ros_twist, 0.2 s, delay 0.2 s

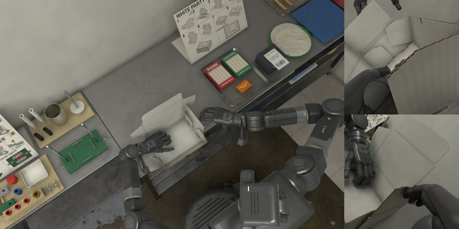R 411 -172 945, 32 21 -92, 77 51 38, 96, tips 15 -17 121, 21 110 121, 4 111 123, -13 111 119, -28 109 99. L 501 68 813, 4 -27 -96, 5 96 -27, 0, tips 65 -95 80, 23 -81 105, 5 -83 111, -13 -78 106, -32 -69 91. Base. Camera 52 235 2261, 36 -20 -91, -58 -81 -5

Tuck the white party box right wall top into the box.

right_twist: {linear: {x: 0.002, y: 0.002, z: -0.002}, angular: {x: 0.00, y: 0.00, z: 0.00}}
right_gripper: {position: 0.096}
right_thumb: {thumb_x: 0.000, thumb_y: 0.000, thumb_z: 0.000}
right_index: {index_x: 0.000, index_y: 0.000, index_z: 0.000}
right_middle: {middle_x: 0.000, middle_y: 0.000, middle_z: 0.000}
right_ring: {ring_x: 0.000, ring_y: 0.000, ring_z: 0.000}
right_little: {little_x: 0.000, little_y: 0.000, little_z: 0.000}
left_twist: {linear: {x: 0.000, y: 0.000, z: 0.000}, angular: {x: 0.00, y: 0.00, z: 0.00}}
left_gripper: {position: 0.000}
left_thumb: {thumb_x: 0.000, thumb_y: 0.000, thumb_z: 0.000}
left_index: {index_x: 0.000, index_y: 0.000, index_z: 0.000}
left_middle: {middle_x: 0.000, middle_y: 0.000, middle_z: 0.000}
left_ring: {ring_x: 0.000, ring_y: 0.000, ring_z: 0.000}
left_little: {little_x: 0.000, little_y: 0.000, little_z: 0.000}
cmd_vel: {linear: {x: 0.000, y: 0.000}, angular: {z: 0.00}}
